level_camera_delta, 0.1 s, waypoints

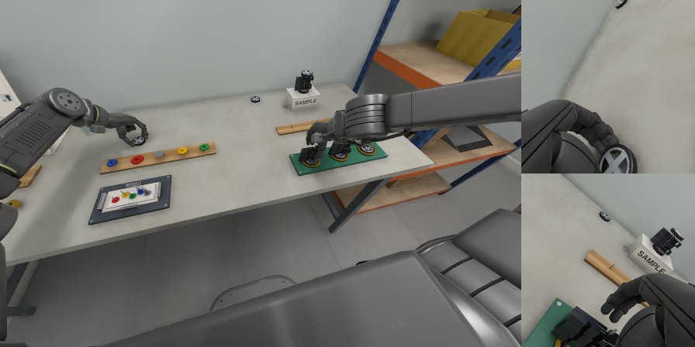R 157 362 365, -4 100 2, -14 -3 99, 47, tips 12 9 105, 20 69 105, 6 69 105, -8 34 55, -18 33 50. L -425 410 461, 0 100 0, -45 0 -89, 35, tips 13 -13 105, 20 -60 106, 4 -62 105, -8 -34 51, -18 -34 46. Base. Camera 1223, 0 80 60, 100 0 0

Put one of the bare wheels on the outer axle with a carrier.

R501463500500500500501t500500500i500500500m500500500r500500499l500500499 L519461491500500500485t500487498i499507499m501507498r500500498l500500498 B500500500
